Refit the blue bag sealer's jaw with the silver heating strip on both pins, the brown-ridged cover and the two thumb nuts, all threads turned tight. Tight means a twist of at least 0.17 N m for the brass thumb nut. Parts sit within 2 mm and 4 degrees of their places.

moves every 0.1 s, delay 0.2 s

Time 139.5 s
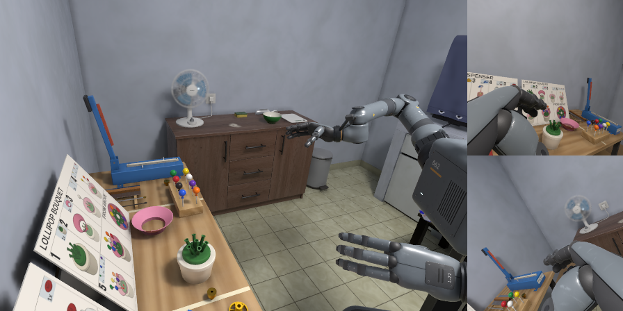C525 R568589492413533463457487589096t517487622i529606624m506607625r482607621e691565538 L572590348465552578592534519096t517513622i529394624m506393625r482393621e670640310

hold
R500498500 L500498500
R500493500e500493500 L500493500e500493500
R500485500e500484500 L500485500e501485501
R500478500e500478500 L500478500e500478500
R501474500e501478500 L501474500e498476498
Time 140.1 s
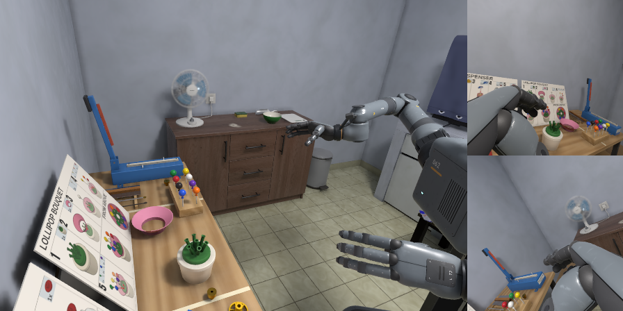C525 R568586492413533463457487589096t517487622i529606624m506607625r482607621e691562538 L571587348465552578592534519096t517513622i529394624m506393625r482393621e670637310

R500473500e502480500 L500473500e497476497
R500477500e501480500 L500477500e499478498
R500481500e500480500 L500481500e501480501
R500480500e500479500 L500480500e501480501
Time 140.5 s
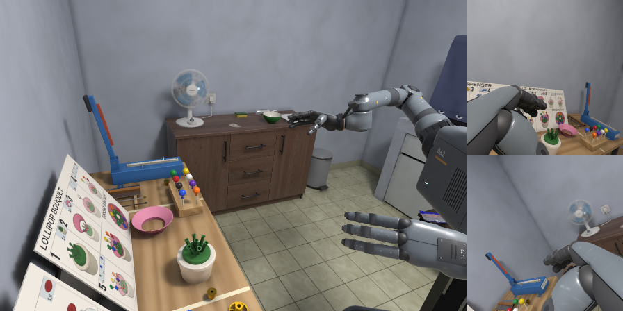C525 R568575492413533463457487589096t517487622i529606624m506607625r482607621e691553538 L572576348465552578592534518096t517513622i529394624m506393625r482393621e669626309

R500477500e500479500 L500478500e500479500
R500480501e500479500 L500479500e500479501
R500479501e500478500 L500479500e500479501
R500478500e500478500 L500478500e500478500
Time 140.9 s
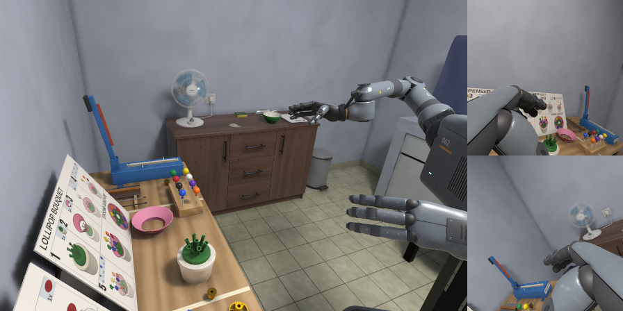C525 R568566492413533463457487589096t517487622i529606624m506607625r482607621e691544538 L572567348465552578592534519096t517513622i529394624m506393625r482393621e669617309

R500481500e499478500 L500481500e502480501
R500487500e499479500 L500487500e504484504
hold
hold
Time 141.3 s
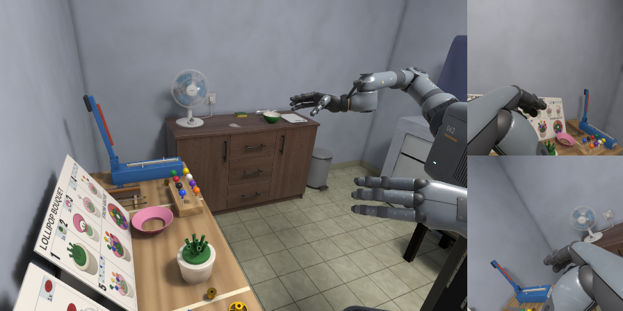C525 R568558493413533463457487589096t517487622i529606624m506607625r482607621e691534538 L572559348465552578592534519096t517513622i529394623m506393625r482393621e670609310

hold
hold
hold
hold
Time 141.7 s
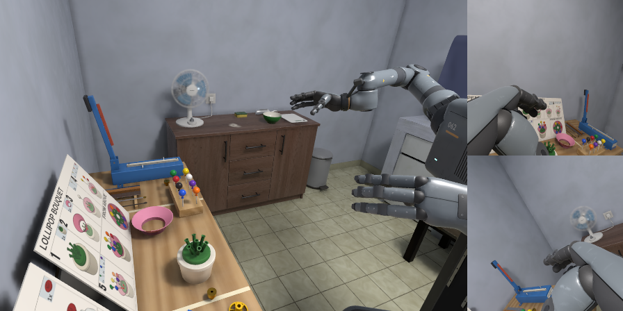C525 R568558492413533463457487589096t517487622i529606623m506607625r482607621e691534538 L571559348465552578592534519096t517513622i529394623m506393625r482393621e670609310

B505500496
B515500490
B526500481
R495502501 B536499474
B545499467
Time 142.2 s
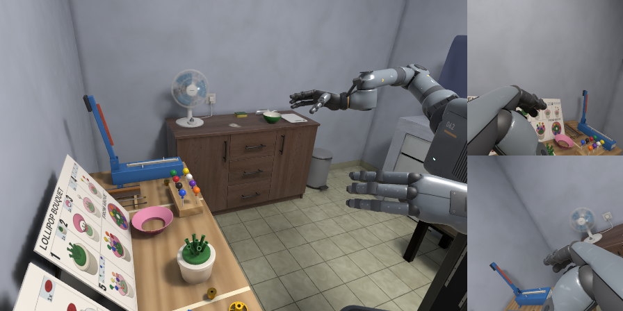C525 R564558497412533466460487591096t517487622i529606624m506607625r482607621e688534539 L563559353468552579593534516096t517513622i529394623m506393625r482393621e662609312

B553498462
B559498459
R500501501 L499500502 B563497455
B567497454
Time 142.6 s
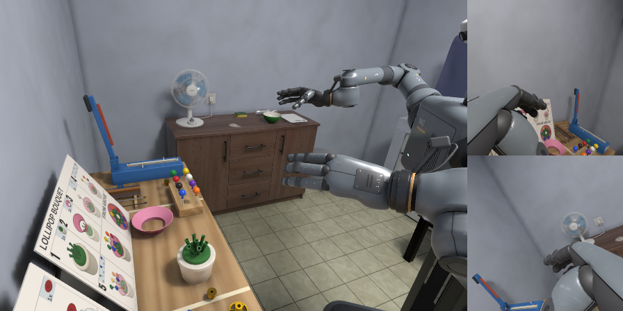C525 R552558516409533477471487595096t517487622i529606624m506607625r482607621e681534542 L533559372477552582594534505096t517513622i529394623m506393625r482393621e630609319

R499501502 B569497452
B569497454
B566497454
B562497457
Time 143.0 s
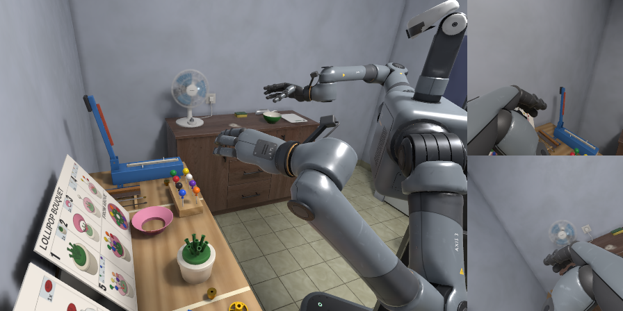C525 R540558538407534488483487598096t517487622i529606623m506607625r482607621e671534548 L504559398488552585594534493096t517513622i529394623m506393625r482393621e588609335

B557498461
L502499499 B551498466
B542498472
B533499477
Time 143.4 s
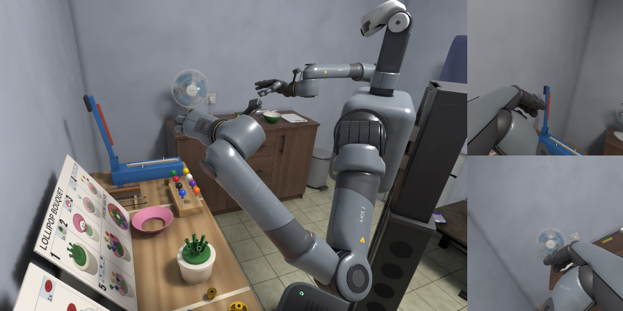C525 R532558560406534500495487599096t517487622i529606624m506607625r482607621e663534554 L479559426498552585592534481096t517513622i529394623m506393625r482393621e556609352

R502498498 B523499486
L503498497 B512499493
R502498497 B504499500
B502499509
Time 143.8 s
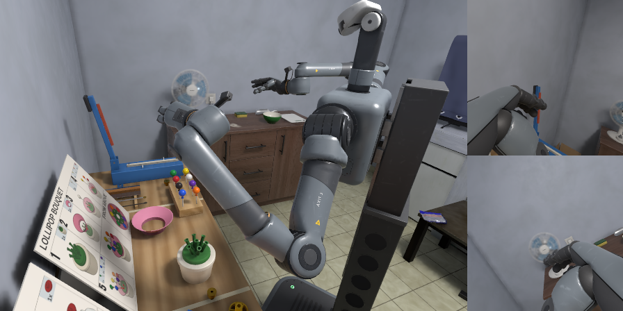C525 R529558570406534504500487599096t517487622i529606623m506607625r482607621e660534557 L469559438503552585591534477096t517513622i529394623m506393625r482393621e542609361

L502499498 B506500520
B510500532
R496502501 B513500542
R496501500 L498501500 B515500551
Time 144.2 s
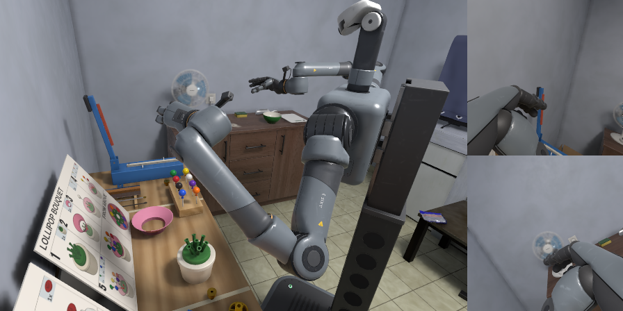C525 R519558566406533498494487599096t517487622i529606623m506607625r482607621e652534561 L468559430497552585592534483096t517513622i529394623m506393625r482393621e545609359

L500500498 B517500560
B520501568
B522501575
R498501500 B523501580
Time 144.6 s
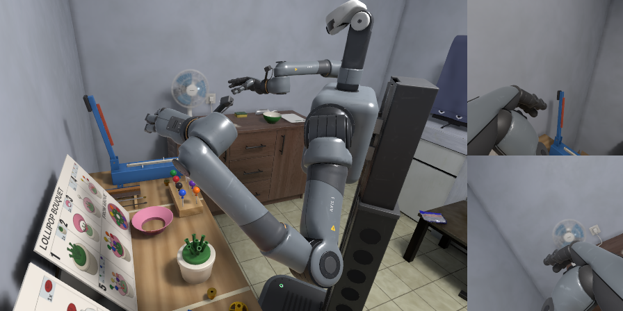C525 R493558553407533482477487596096t517487622i529606623m506607625r482607621e626533571 L466559410482552584594534499096t517513622i529394623m506393625r482393621e553609354

L499501499 B524502584
B525502587
R500499498 B525502587
R500499498 B525502584
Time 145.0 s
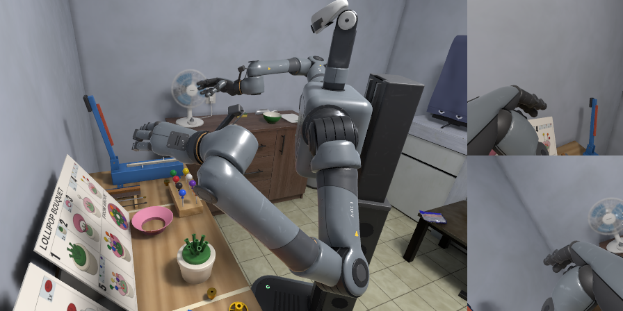C525 R460558528414533461455487588096t517487622i529606623m506607625r482607621e587533577 L469559383463552577592534521096t517513622i529394623m506393625r482393621e566609349

B524502582
B523502578
B521502572
L501499500 B519502565
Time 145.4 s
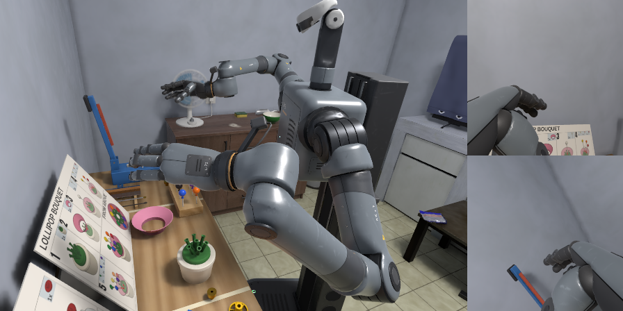C525 R438558500424534444438487577096t517487622i529606623m506607625r482607621e547533573 L476559360448552568585534539096t517513622i529394623m506393625r482393621e580609347

R501499501 B517501556
L500499501 B515501546
R501500502 B512501537
B508501527
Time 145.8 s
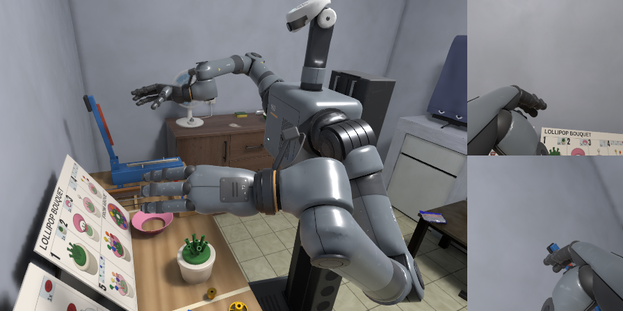C525 R424558472436534431425487564096t517487622i529606623m506607625r482607621e519533565 L486559342436552557577534554096t517513622i529394623m506393625r482393621e590609348

L500500501 B505501516
R502499502
hold
hold
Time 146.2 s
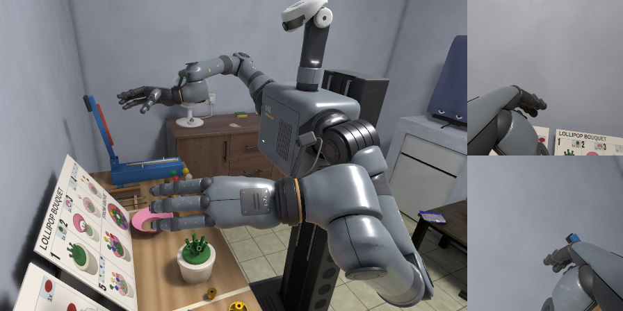C525 R421558465439534428422487561096t517487622i529606623m506607625r482607621e510533561 L489559338434552554574534558096t517513622i529394623m506393625r482393621e594609348

hold
hold
hold
L500500500
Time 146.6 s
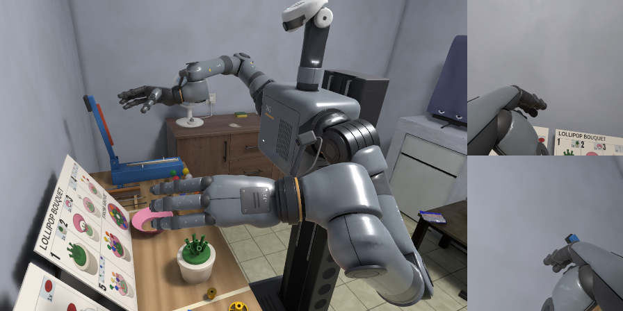C525 R421558466438533429422487561096t517487622i529606623m506607625r482607621e511534562 L489559338434552554574534557096t517513622i529394623m506393625r482393621e593609348

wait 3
B500500500
Rr500498500
Rr502475501
Rr505446485
Rr504441460
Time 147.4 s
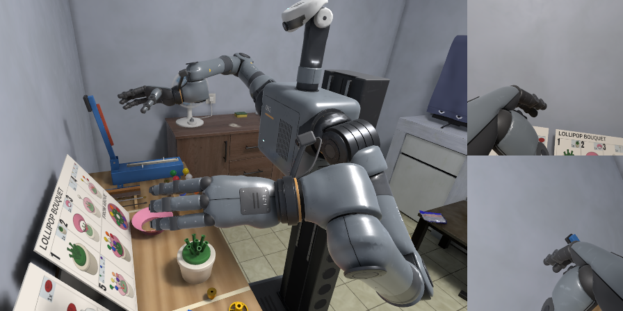C525 R421558466438533429422487561096t517487622i529606623m506607625r483600622e511534562 L489559338434552555574534557096t517513622i529394623m506393625r482393621e593609348

Rr502462447
Rr501486465
hold
Rr500500495
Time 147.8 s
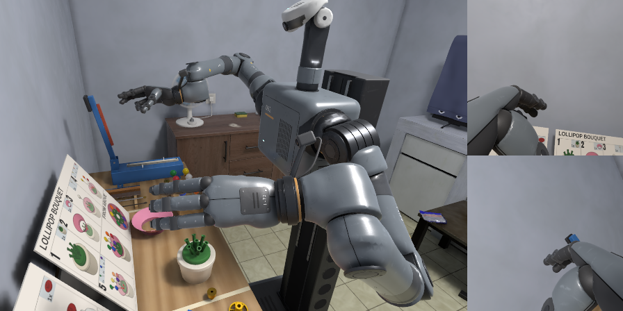C525 R421558466438533429422487561096t517487622i529606623m506607625r487541576e511534562 L489559338434552554574534557096t517513622i529394623m506393625r482393621e593609348

hold
R501501500500500499500
R502503499499500498500r500500499
R503506498498499496500
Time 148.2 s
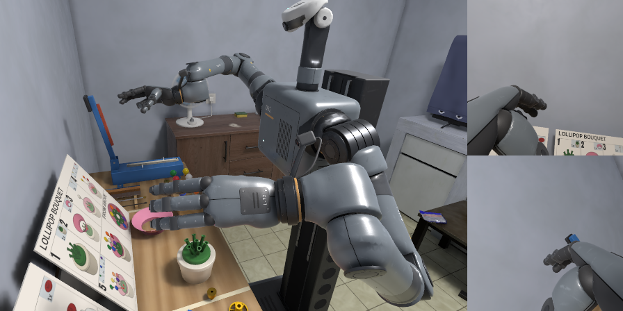C525 R421558466439534429422487561096t517487622i529606623m506607625r487540568e511534562 L489559338434552554574534557096t517513622i529394623m506393625r482393621e593609348

R504510497497499494500
R506512497496498492500
R508514495495498489500
R510516494494498487500
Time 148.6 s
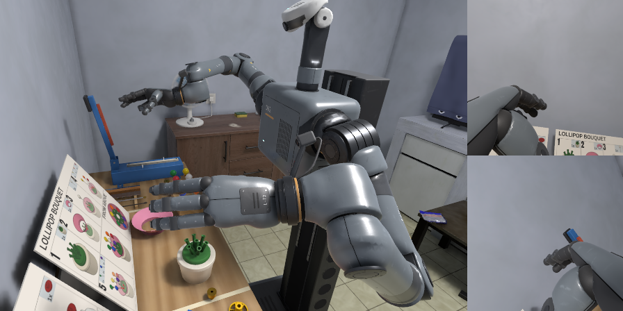C525 R423562465443535426420497560096t517487622i529606623m506607625r487540567e511534562 L489559338434552554574534557096t517513622i529394623m506393625r482393621e593609348

R513518492492497486500e501506502
R515518491491497484500e502508504
R518516489489497483500
R520515488488497481500
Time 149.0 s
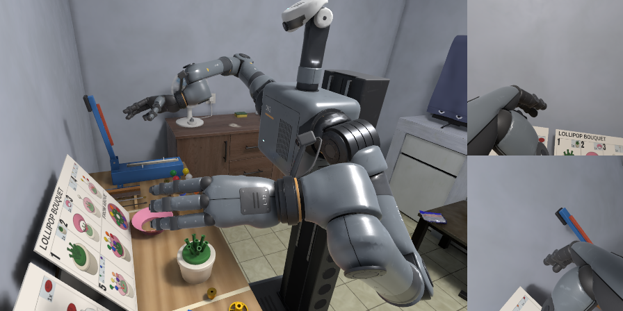C525 R429569461453537420420520556096t517487622i529606623m506607625r487540567e511536562 L489559338434552555574534557096t517513622i529394623m506393625r482393621e593609348

R522513485486497480500
R522509483484497479500e501508504
R523504482482497478500
R522499482480497477500
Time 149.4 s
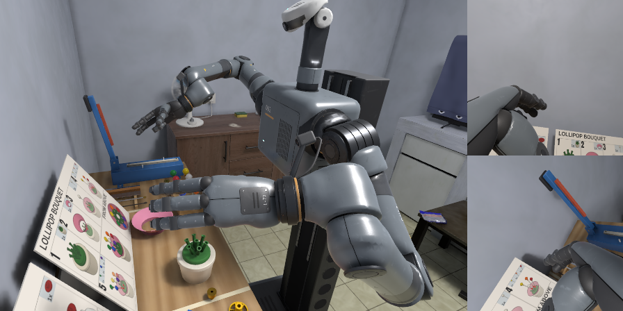C525 R437574456464532412427549547096t517487622i529606623m506607625r487540567e512538563 L489559338434552554574534557096t517513622i529394623m506393625r482393621e593609348

R521495482478498476500
R518488482476500476500e501512503
R514483484475501476500
R509478486474502475500
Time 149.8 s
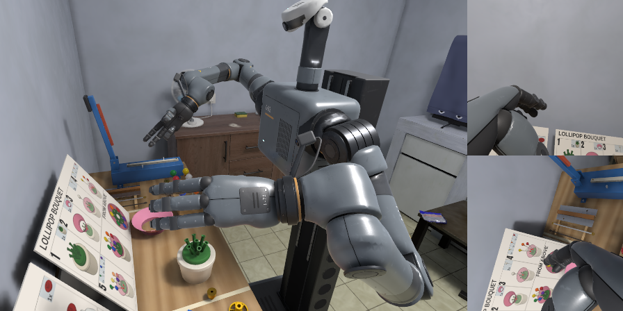C525 R446573448474513404449582525096t517487622i529606623m506607625r487540567e512541564 L489559338434552554574534557096t517513622i529394623m506393625r482393621e593609348

R502475490473504475500
R496473493472506474500
R489473497472507474500e499512501
R482474502472509473500e499510500
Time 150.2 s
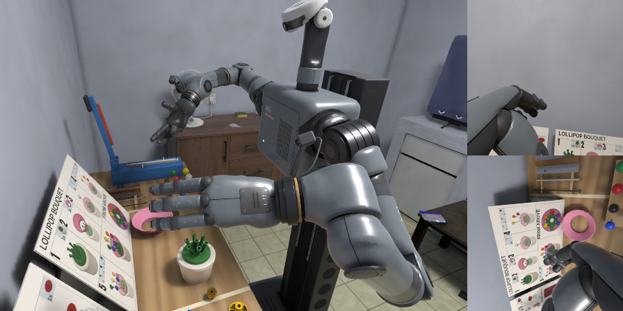C525 R448560442466481408487598484096t517487622i529606623m506607625r487540567e512546565 L489559338434552554574534557096t517513622i529394623m506393625r482393621e593609348

R475478508473511472500e500512502
R469484512474513472500e499513502
R465491516475514471500e498514500
R462500519476515471500e499512500
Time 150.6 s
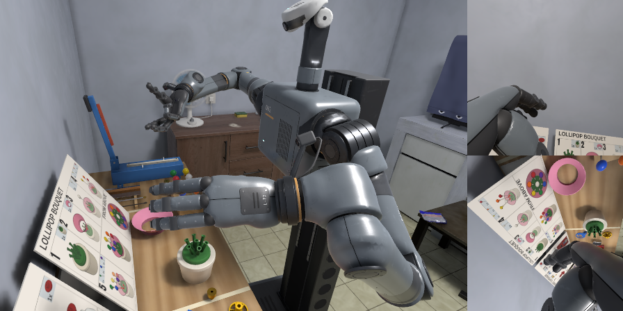C525 R439551445445465424515585450096t517487622i529606623m506607625r487540567e511550565 L489559338434552554574534557096t517513622i529394623m506393625r482393621e593609348

R461509521478516470500
R462520522481516469500
R465528522482515468500
R469537521484515468500
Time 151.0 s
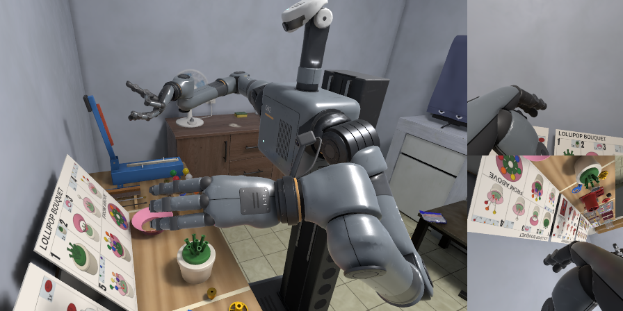C525 R422553454417474451531552420096t517487622i529606623m506607625r487540567e510555565 L489559338434552554574534557096t517513622i529394623m506393625r482393621e593609348

R474543519486514468500
R481547516489512468500e497507498 Le500500501
R487549513491511469500e496506498
R495557510493510468500e495507497
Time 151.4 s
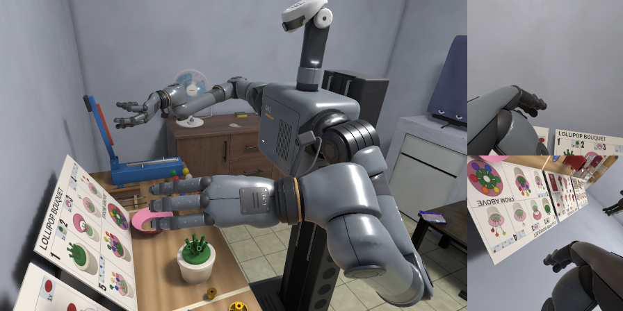C525 R409570464404507472528516405096t517487622i529606623m506607625r487540567e508560564 L488559338434552554574534557096t517513622i529394623m506393625r482393621e593609348

R499552508495508471500e495507497
R503545506496506474500e494502497
R506541504497504476500e495502498
R508536503498503479500e495500498
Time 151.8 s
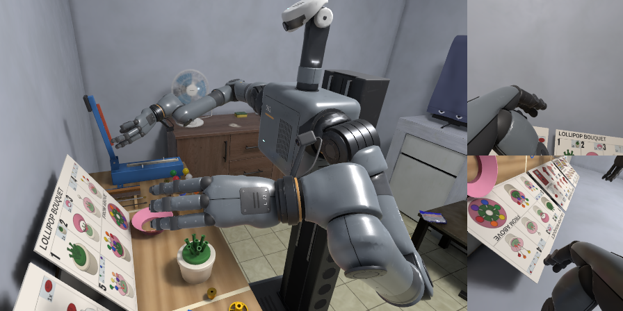C525 R407593468412544482518495402096t517487622i529606623m506607625r487540567e506562563 L489559338434552554574534557096t517513622i529394623m506393625r482393621e593609348

R510531501499502481500e494497498
R511528501500502483500e494496498
R511523501500501485500e495497498
R511518500499500488500e497497499
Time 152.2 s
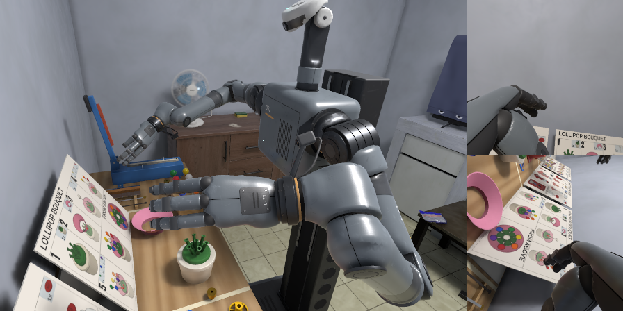C525 R412611469430570483511487401096t517487622i529606623m506607625r487540567e504562562 L489559338434552554574534557096t517513622i529394623m506393625r482393621e593609348

R511515500499499489500e497498499
R510512500499499490500e497497499
R509510499500499492500e498500499
R507508499500499494500e498500499
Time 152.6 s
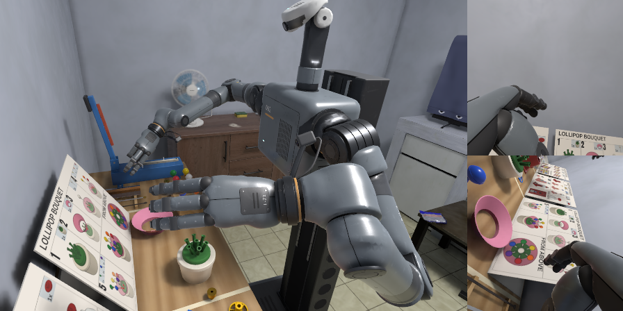C525 R417618469443580481509484402096t517487622i529606623m506607625r487540567e503561561 L489559338434552554574534557096t517513622i529394623m506393625r482393621e593609348

R506506499499499495500e498499499
R505504499499499496500e499499500
R504502500500500497500e500500500
R502501500e500500500
